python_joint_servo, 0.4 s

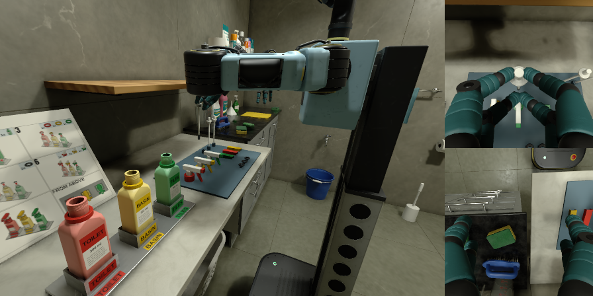R joints 154 90 -137 128 -80 103 129, 348 -347 255, 0 0 -100, 0 100 0, 112, tips 19 -66 131, 19 66 131, -19 66 131, -19 -66 131. L joints 85 37 -78 125 -129 96 -6, 493 81 265, 66 1 -76, 3 -100 1, 7, tips 19 12 130, 19 -12 131, -19 -4 130, -19 7 130. Torso joints 767. Base. Camera 70 795 376, 39 -86 -34, -90 -43 4
right.servo_j([2.683, 1.571, -2.399, 2.226, -1.393, 1.793, 2.246])
right.gripper.move(0.112)
right.move_thumb(0.019, -0.066, 0.131)
right.move_index(0.019, 0.066, 0.131)
right.move_middle(-0.019, 0.066, 0.131)
right.move_ring(-0.019, -0.066, 0.131)
left.servo_j([1.488, 0.642, -1.368, 2.180, -2.259, 1.680, -0.110])
left.gripper.move(0.007)
left.move_thumb(0.019, 0.012, 0.130)
left.move_index(0.019, -0.012, 0.131)
left.move_middle(-0.019, -0.004, 0.130)
left.move_ring(-0.019, 0.007, 0.130)
torso.move(0.767)
base.move(0.000, 0.000, 0.000)

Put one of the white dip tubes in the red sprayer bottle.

right.servo_j([2.682, 1.569, -2.399, 2.225, -1.394, 1.793, 2.246])
left.servo_j([1.499, 1.100, -1.210, 2.412, -2.060, 1.603, -0.302])
left.gripper.move(0.000)
left.move_thumb(0.019, 0.001, 0.126)
left.move_index(0.019, 0.006, 0.122)
left.move_middle(-0.019, 0.013, 0.120)
left.move_ring(-0.019, -0.010, 0.121)
